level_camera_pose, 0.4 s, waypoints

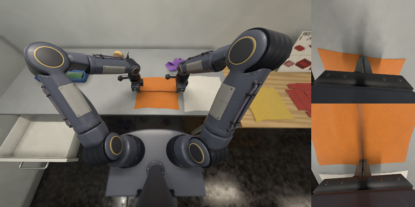R 157 624 417, 0 100 0, 0 0 100, 2. L -123 624 419, 0 100 0, 0 0 100, 2. Base. Head 0 63. Camera 1488, 0 89 45, 100 0 0
R539656354500600500500500600002 L469656355500600500500500600002 B500500500 E500500

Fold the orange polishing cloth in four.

R539649356500600500500500600005 L469649356500600500500500600000
